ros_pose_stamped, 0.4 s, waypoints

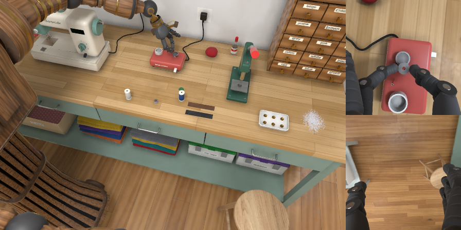R 699 -236 214, 0 0 -100, 0 100 0, 126, tips 0 -75 145, 23 74 147, 0 74 147, -23 74 147. L 449 761 101, 44 2 -90, 4 -100 0, 18, tips 0 19 144, 23 -91 139, 0 -16 145, -23 -91 139. Camera 746 -253 984, -16 55 -82, 96 27 -1
right_pose: {position: {x: 0.6989, y: -0.2364, z: 0.2143}, orientation: {x: 0.000, y: -1.000, z: 0.000, w: 0.000}}
right_gripper: {position: 0.1261}
right_thumb: {thumb_x: 0.0000, thumb_y: -0.0753, thumb_z: 0.1451}
right_index: {index_x: 0.0230, index_y: 0.0736, index_z: 0.1467}
right_middle: {middle_x: 0.0000, middle_y: 0.0736, middle_z: 0.1467}
right_ring: {ring_x: -0.0230, ring_y: 0.0736, ring_z: 0.1467}
left_pose: {position: {x: 0.4491, y: 0.7610, z: 0.1012}, orientation: {x: -0.974, y: -0.019, z: -0.227, w: 0.004}}
left_gripper: {position: 0.0176}
left_thumb: {thumb_x: 0.0000, thumb_y: 0.0192, thumb_z: 0.1443}
left_index: {index_x: 0.0230, index_y: -0.0911, index_z: 0.1385}
left_middle: {middle_x: 0.0000, middle_y: -0.0161, middle_z: 0.1455}
left_ring: {ring_x: -0.0230, ring_y: -0.0911, ring_z: 0.1385}

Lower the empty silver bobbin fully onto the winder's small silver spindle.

right_pose: {position: {x: 0.6988, y: -0.2366, z: 0.2142}, orientation: {x: 0.000, y: -1.000, z: 0.000, w: 0.000}}
left_pose: {position: {x: 0.4633, y: 0.7635, z: 0.0910}, orientation: {x: -0.974, y: -0.019, z: -0.227, w: 0.005}}
left_gripper: {position: 0.0030}
left_thumb: {thumb_x: 0.0000, thumb_y: 0.0171, thumb_z: 0.1435}
left_index: {index_x: 0.0230, index_y: -0.0949, index_z: 0.1348}
left_middle: {middle_x: 0.0000, middle_y: -0.0130, middle_z: 0.1444}
left_ring: {ring_x: -0.0230, ring_y: -0.0949, ring_z: 0.1348}
